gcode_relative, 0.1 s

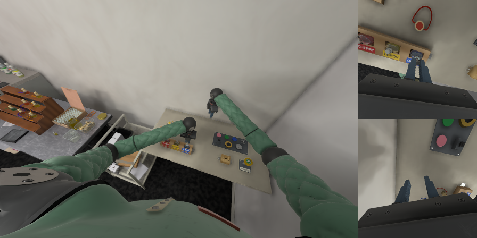R 864 -88 171, 0 0 -100, -95 -31 0, 36. L 608 57 110, 0 0 -100, -1 -100 0, 10. Base. Camera 141 18 904, 64 15 -76, 22 -98 0

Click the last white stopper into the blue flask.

T2 G91 G1 X-2.0 Y-0.4 Z-3.0 A0.0 B0.0 C0.0 S0.2
